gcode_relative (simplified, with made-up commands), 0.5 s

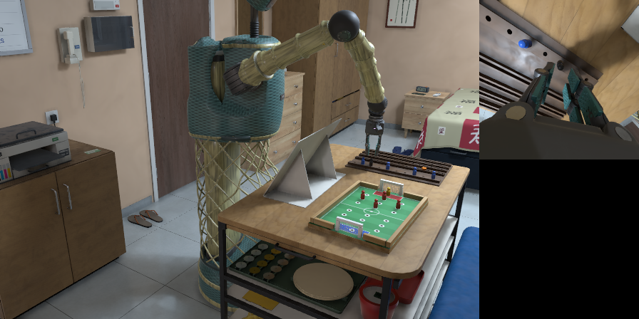R 650 10 90, 0 0 -100, -100 -5 0, 28. Base. Camera 828 -1996 749, -37 86 -34, 92 39 -1

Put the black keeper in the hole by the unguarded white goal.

G91 G1 X-0.4 Y2.2 Z-6.9 A-0.1 B0.0 C-0.2 S27.6
